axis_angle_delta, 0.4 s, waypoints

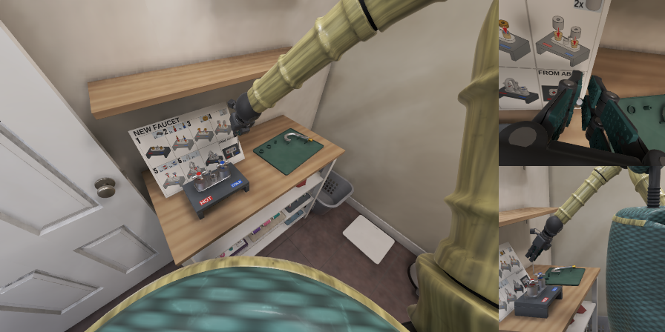R 762 92 197, 59 27 -76, 43 -90 1, 12. Base. Head 3 46. Camera 131 4 616, 70 4 -72, 5 -100 0

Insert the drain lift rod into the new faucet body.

position: -11.9 7.7 1.8; rotation: 0.07 -0.04 1.00 9.8; gripper: 0.8
